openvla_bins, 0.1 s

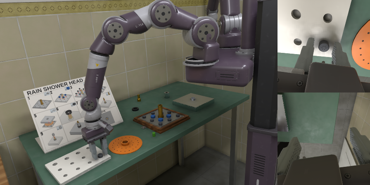R 485 -309 1434, 10 95 31, 61 -30 73, 94. L -158 245 866, 11 95 31, 78 -27 56, 36. Base. Camera 510, -10 -95 -31

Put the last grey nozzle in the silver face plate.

128 128 128 128 128 128 255 128 128 128 128 128 128 0 128 128 128
